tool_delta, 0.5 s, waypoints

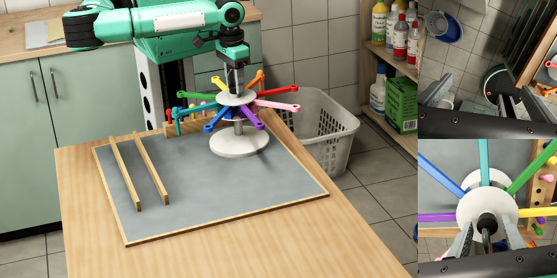R 4 746 1735, 1 100 0, -43 0 90, 47. L 372 556 1897, 0 100 0, -90 0 -44, 110. Base. Camera 1794, -4 46 89, 100 9 0

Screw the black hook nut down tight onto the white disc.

R500500501500499379500 L500500500500500500500 B500500500
